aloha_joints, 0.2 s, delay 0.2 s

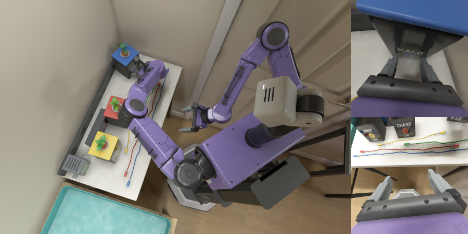R joints 127 4 60 141 24 57 99, 285 87 989, 42 53 -74, 78 -63 0, 94. L joints 93 15 56 74 36 69 83, 679 132 895, 62 25 -74, 38 -92 0, 58. Torso joints 795. Base. Camera 70 362 1967, 24 -24 -94, -52 -85 8
[1.631, 0.269, 0.983, 1.290, 0.624, 1.211, 1.451, 0.62, 2.213, 0.063, 1.049, 2.459, 0.415, 0.995, 1.735, 1.00, 0.795, 0.000, 0.000, 0.000]

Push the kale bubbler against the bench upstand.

[1.633, 0.269, 0.982, 1.293, 0.621, 1.213, 1.454, 0.62, 2.213, 0.065, 1.048, 2.460, 0.414, 0.994, 1.735, 1.00, 0.795, 0.000, 0.000, 0.000]
